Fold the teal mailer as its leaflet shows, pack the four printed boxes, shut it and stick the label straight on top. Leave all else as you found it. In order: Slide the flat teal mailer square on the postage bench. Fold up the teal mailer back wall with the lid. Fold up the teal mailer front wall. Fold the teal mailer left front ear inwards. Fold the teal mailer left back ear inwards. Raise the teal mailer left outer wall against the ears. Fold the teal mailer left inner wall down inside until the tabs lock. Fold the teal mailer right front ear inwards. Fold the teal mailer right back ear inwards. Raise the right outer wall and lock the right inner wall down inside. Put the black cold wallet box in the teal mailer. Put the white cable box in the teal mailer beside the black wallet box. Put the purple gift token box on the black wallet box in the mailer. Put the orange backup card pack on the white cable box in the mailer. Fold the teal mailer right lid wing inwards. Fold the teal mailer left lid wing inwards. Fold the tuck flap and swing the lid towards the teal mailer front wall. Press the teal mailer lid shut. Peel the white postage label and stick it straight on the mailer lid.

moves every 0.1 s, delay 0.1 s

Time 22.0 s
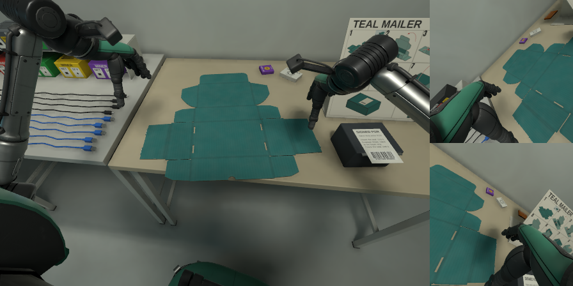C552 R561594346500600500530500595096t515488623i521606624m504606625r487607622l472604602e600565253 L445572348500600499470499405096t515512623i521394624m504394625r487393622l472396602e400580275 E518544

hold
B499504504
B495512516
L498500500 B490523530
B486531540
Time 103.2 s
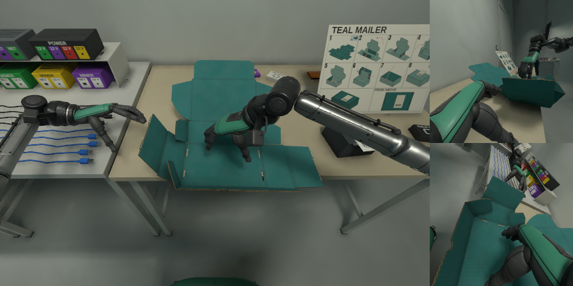C550 R506605326505600495413507549096t515488623i521604625m504606625r487607622l472604602e597565276 L435607344568568471433540437096t515512623i521395624m503393625r487394622l472396603e401579265 E500542

R485489492499519498500 L508506520485490495500
R486492492499520498500 L509507520486490495500
R487495492499520498500 L511508520486491496500
R488498492498519498500 L511508520486491496500
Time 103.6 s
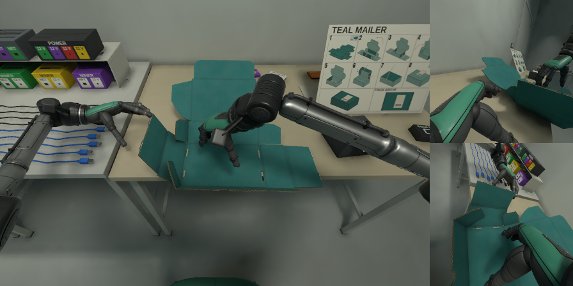C550 R500601323506600493431510572096t515488623i521604625m504606625r487607622l472604602e591565279 L440609353577556468446529421096t515512623i521395624m503393625r487394622l472396603e407577272 E500542

R489501492497519499500 L511508520486490496500
R490503492497519499500 L511509520486490496500
R490503491497519499500 L512508520486490496500
R491502491497518498500 L511508521486490496500
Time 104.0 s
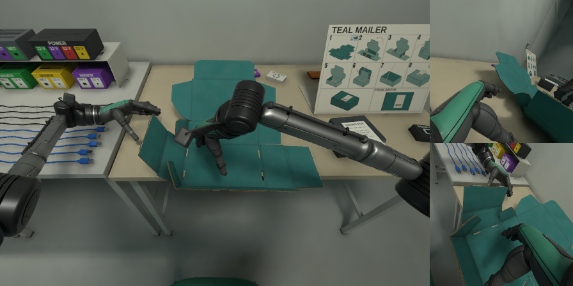C550 R495602319505599487454514588096t515488623i521604625m504606625r487607622l472604602e585568282 L445612361584543468459514410096t515512623i521395624m503393625r487394622l472396603e414573279 E500542

R491503491497517498500 L511508519487491496500
R491503492497518499500 L508504511491494498500e517476522
R491503492497519499500 Le507489509
R491502492497519498500 L500500500
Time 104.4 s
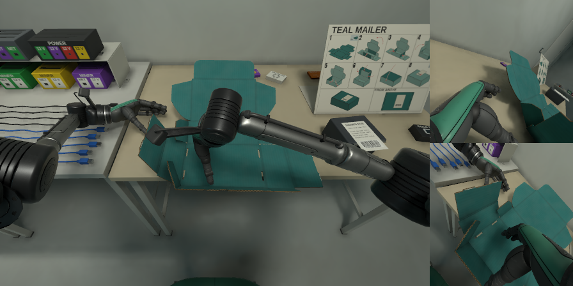C550 R491603316502598481480519596096t515488623i521604625m504606625r487607622l472604602e576571284 L448614366588536471468502405096t515512623i521395624m503393625r487394622l472396603e420564287 E500542

R490503491497518498500e479504506
R490504491497518499500e479504505 L500500500e500501500
R491505492497519499500 Le496508495
R493513493497515499500
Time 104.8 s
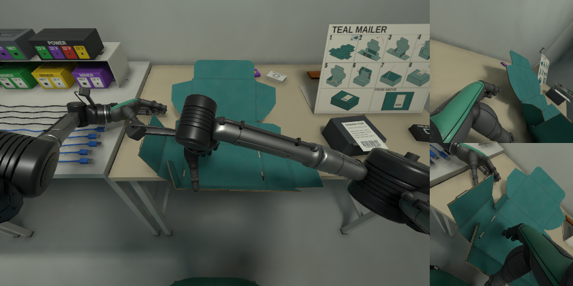C550 R487605312498597477507524597096t515488623i521604625m504606625r487607622l472604602e568573285 L448614366588537471468502405096t515512623i521395624m503393625r487394622l472396603e420564287 E500542

R495524495498510499500
R498529500495505500500
R499527506492502501500
R500521509489501502500
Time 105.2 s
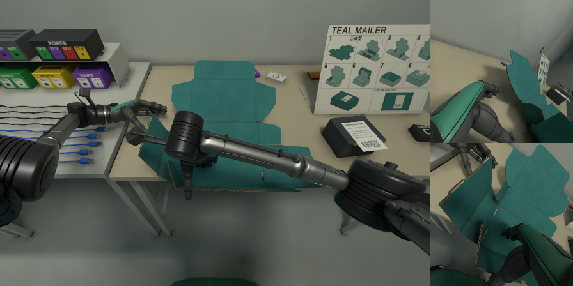C550 R485616312496595469517531594096t515488623i521604625m504606625r487607622l472604602e565577283 L448614367588537471468502405096t515512623i521395624m503393625r487394622l472396603e421564287 E500542

R500515508487500502500
R500509506490500501500
hold
Rt500503501m501505501
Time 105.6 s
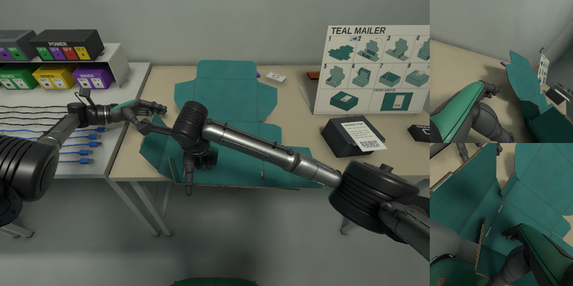C550 R485618315494591459517541589096t515485622i521604625m503602624r487607622l472604602e563577284 L448614367588537471468503405096t515512623i521395624m503393625r487394622l472396603e421564288 E500542

Rt500504501m501506501
R501508498t500505502i500503499m501507501
Rm501508501
Ri500504499m501509501
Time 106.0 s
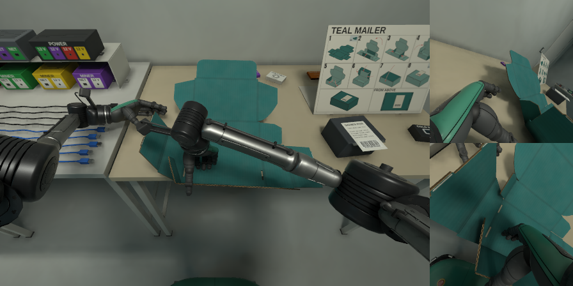C550 R485618315494591460517541590096t515486622i521605624m503602625r487607622l472604602e563577284 L448614367588537471468503405096t515512623i521395624m503393625r487394622l472396603e421564287 E500542

Rt500505502i500501500m501510501
Rm502510500
Rt501505502m502511500
Rm502512499 L503502503e497509495
Rt501506502 L512503504501499501500e492527484
Rm502513499 L520504504501499502500e493531480
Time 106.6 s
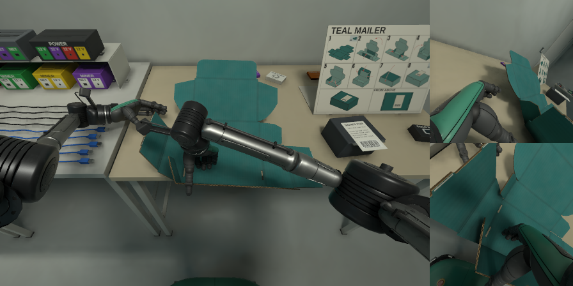C550 R485618314494591460517540590096t515487623i521606624m504603626r487607622l472604602e563577284 L449614367588537471468503405096t515512623i521395624m503393625r487394622l472396603e419569284 E500542

Rm502514499 L523503505501498503500e497523484
L530505505501498503500e502518488
Rm502515498 L537505506502498503500e505517489
L528502500506500502500
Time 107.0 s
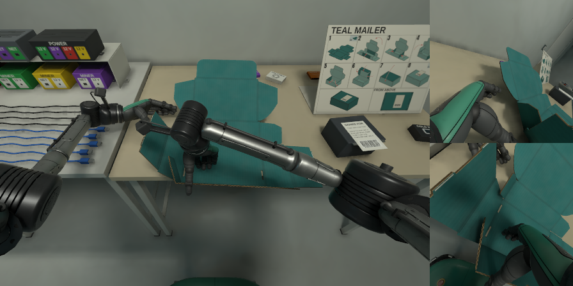C550 R485618314495591460517540590096t515488623i521606624m504603626r487607622l472604602e563577284 L461616369587541474470503405096t515512623i521395624m503393625r487394622l472396603e420578279 E500542

Rm502516497 L513499493511503500500
L502497488514506499500
Rt500505501 L502496486514508499500
Rm502517496 L504497486512510500500
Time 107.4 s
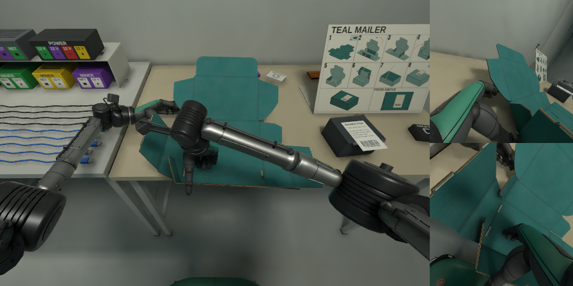C550 R485617314495591460517540590096t515488623i521606624m504604626r487607622l472604602e563577284 L467614365585546476464519408096t515512623i521395624m503393625r487394622l472396603e418583274 E500542

Rt500504501 L507499485511511501500
Rt500502501m502518496 L509500485509513503500i500499500
L509502484506513506500
L511504483504512508500
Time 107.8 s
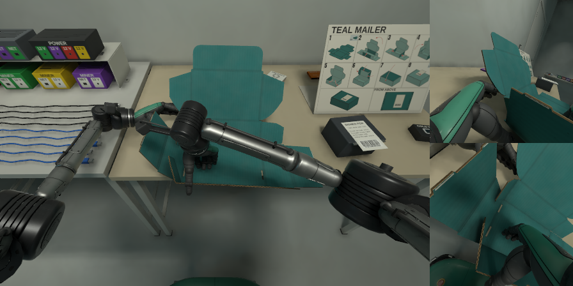C550 R485618314495591460517541590096t515489623i521606624m504604625r487607622l472604602e563577284 L470614358579553470449531420096t515512623i521395624m503393625r487394622l472396603e418583273 E500542

Rt500503501m502519497 L512508482502510510500
L508506489500506508500
Rm502520496 L503503496
L500502500500501501500
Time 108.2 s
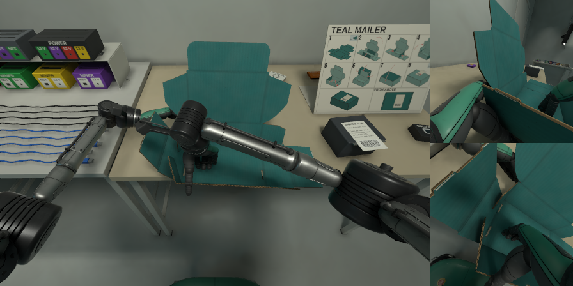C550 R485617314495591460517541590096t515488623i521606624m504605625r487607622l472604602e563577284 L473616351569562463437526427096t515512623i520395624m503393625r487394622l472396603e417584272 E500542

Li501499499
Rm502520496 L500501502
Rm502521495 Li501499500
R501506501501500500500 L500500502501500499500i501498499
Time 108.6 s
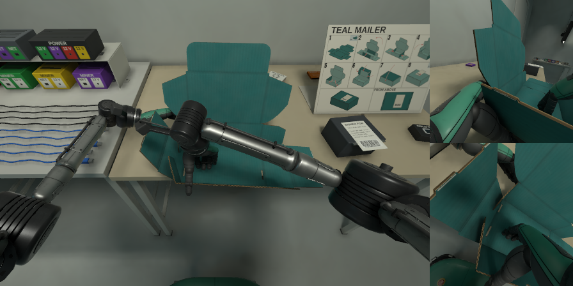C550 R485617314495591460517541590096t515488623i521606624m504605625r487607622l472604602e563577284 L473616351568563462436526428096t515512623i521396625m503393625r487394622l472396603e417584272 E500542

R501501501506502500500 L500500502503500499500
R502500505505502500500m502519495 L500500501502501499500i501497499
R502500508500500500500t501503501m500502499 L500500500500501499500
R502499510497500500500m498486504 L501499498498500498500
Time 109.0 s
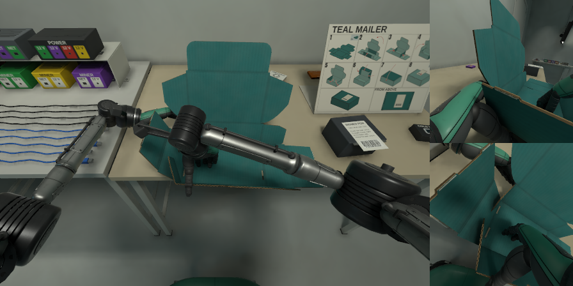C550 R486617315494594466519535592096t514487623i521606624m506625621r487607622l472604602e564577283 L473616351569563463436528429096t515512623i521394624m503393625r487394622l472396603e417584271 E500542

R501499510496500501500m498485504 L501499495495498498500
R501499510497500501500t501505501m498484503 L500500493494498498500
R501499510497500500500m499489501e499494504 L500500492494498498500
R501500510497500500500m500496500e499492506 L501499493494498498500i500502501
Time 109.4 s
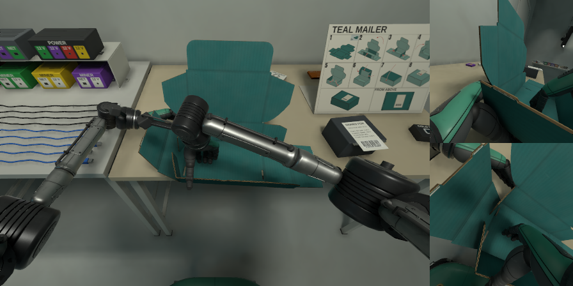C550 R486616318494592461519540590096t515487623i521606624m504607625r487607622l472604602e563576285 L473615349571558461438525425096t515512623i522391623m503393625r487394622l472396603e416586268 E500542

R501499510497500501500t501505502m500501500e499491506 L501499494494498499500
R501499509497500501500t501506502e499491506 L500498494492500500500i500503501
R501499509498500500500t501507502m500502500e499490506 L499497494490502501500i500504501
R501501507496501500500t501508502e498492505 L499497495488502502500t501499500
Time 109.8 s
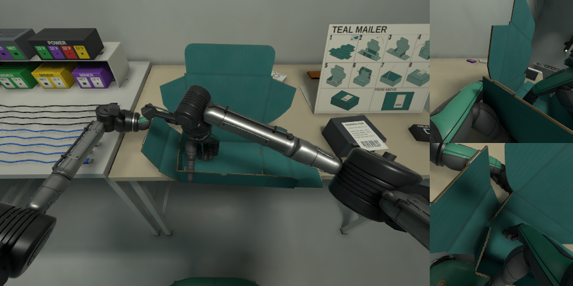C550 R486616322493590456518544588096t516488623i521606624m504606625r487607622l472604602e562572287 L473614346573553456440518422096t515513623i521392623m503393625r487394622l472396603e415586268 E500542

R500502505494501501500e498493504 L499496495486502502500
R500503503493500501500e498494504 L500496495485502501500i500505502
R501503503493500501500 L500495497485501500500
R501503502494501501500e498496502 L501495498485499499500i501506502
